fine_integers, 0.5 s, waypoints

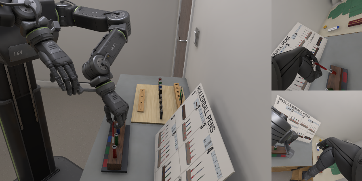R 510 -149 349, 0 0 -100, 100 0 0, 81, tips 13 -10 103, 18 89 104, 3 90 105, -11 90 102, -24 88 86. L 586 -32 170, 0 0 -100, -99 10 0, 0, tips 15 -30 90, 16 -44 92, 6 -37 55, -8 -35 49, -18 -34 45. Base. Camera 977 -480 616, -51 73 -46, 81 58 2
50975,-14856,34865,-22221,-22178,15,8060,1253,-1035,10329,1775,8899,10427,330,8962,10528,-1055,8990,10218,-2367,8784,8576,58637,-3218,16984,21002,-23323,-61,0,1494,-2998,9037,1630,-4420,9209,554,-3705,5503,-812,-3547,4932,-1830,-3410,4498,0,0,0

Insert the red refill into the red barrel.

50974,-14866,34864,-22234,-22178,12,8060,1252,-1034,10329,1776,8898,10428,330,8961,10529,-1056,8989,10218,-2367,8783,8577,58960,-3117,13910,21223,-23468,380,0,1523,-3322,8914,1676,-4087,9006,554,-3704,5513,-817,-3545,4928,-1767,-3434,4435,6,-3,-3
